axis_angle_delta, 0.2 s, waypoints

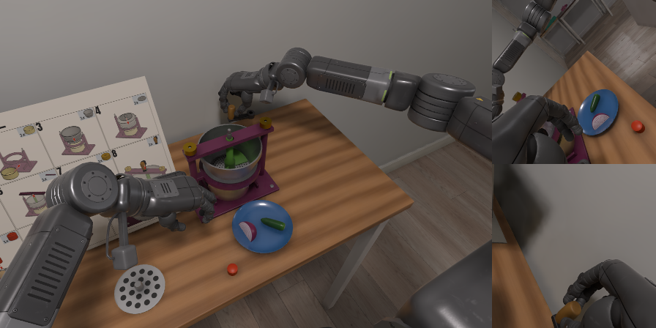R 703 -20 96, 21 15 -97, 78 58 26, 13, tips 15 32 124, 24 60 125, 6 60 124, -10 40 59, -21 40 53. L 405 217 135, 10 -19 -98, 5 98 -18, 31, tips 15 -24 124, 24 -70 126, 7 -70 125, -10 -40 66, -21 -39 60. Base. Camera 73 301 666, 57 -34 -75, -48 -87 2

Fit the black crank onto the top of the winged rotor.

right position: -1.8 1.9 3.1; rotation: -0.01 0.01 -1.00 4.5; gripper: 0.0; thumb: 0.2 1.4 -0.5; index: -0.1 -0.8 -0.3; middle: 0.0 -0.6 -0.2; ring: 0.0 0.1 -0.1; little: 0.0 0.1 -0.1
left position: -4.0 -2.8 -2.6; rotation: 0.77 0.33 -0.54 8.3; gripper: 3.1; thumb: 0.0 0.0 0.0; ring: 0.0 0.0 0.0; little: 0.0 0.0 0.0
base: 0.0 0.0 0.0
